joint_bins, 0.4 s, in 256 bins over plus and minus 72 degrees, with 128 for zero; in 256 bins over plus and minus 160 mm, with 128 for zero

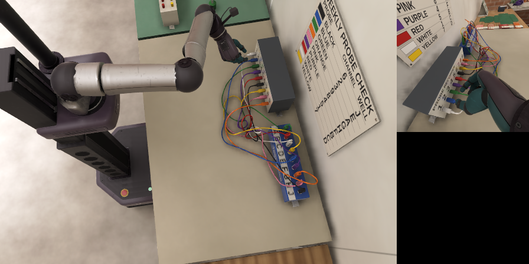R joints 7 89 69 81 54 -94 6, 654 180 117, 66 12 -75, 0 -99 -15, 9, tips 15 30 124, 15 64 126, 6 43 74, -9 40 66, -21 39 59. Torso joints 840. Base. Camera 422 -490 1168, 0 33 -94, 99 -14 -5

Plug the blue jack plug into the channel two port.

140 122 126 151 128 125 130 167 128 96 127 128 160 127 128 128 128 128 128 128 128 128 128 128 128 128 128
